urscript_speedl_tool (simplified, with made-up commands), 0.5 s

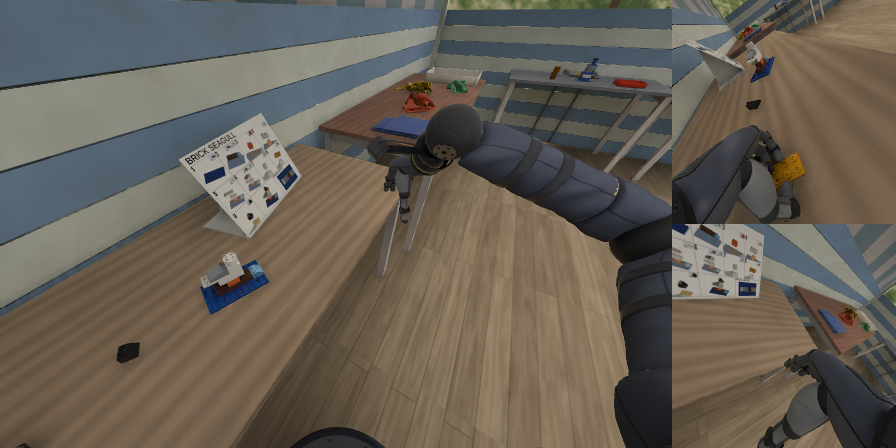R 137 320 433, 0 100 0, -11 0 99, 96, tips 15 -12 123, 21 106 124, 4 106 125, -13 107 122, -28 104 102. L -531 566 -7, 11 99 -5, -47 1 -88, 17, tips 17 -21 106, 18 -64 108, 6 -44 69, -10 -40 62, -21 -40 55. Base. Camera 562, 0 67 74, 100 0 0

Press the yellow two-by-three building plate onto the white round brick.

right: speedl(in_tool([0.000, 0.000, 0.000, 0.00, 0.00, 0.00]), a=5)
right: rq_move(0)
right: set_thumb([0.000, 0.000, 0.000])
right: set_index([0.000, 0.000, 0.000])
right: set_middle([0.000, 0.000, 0.000])
right: set_ring([0.000, 0.000, 0.000])
right: set_little([0.000, 0.000, 0.000])
left: speedl(in_tool([0.001, -0.002, -0.015, 0.01, -0.01, -0.04]), a=5)
left: rq_move(218)
left: set_thumb([0.001, -0.002, 0.000])
left: set_index([0.000, 0.000, 0.000])
left: set_middle([0.000, -0.002, -0.004])
left: set_ring([-0.002, -0.002, -0.005])
left: set_little([-0.001, -0.002, -0.003])
set_base([0.000, 0.000, 0.000])
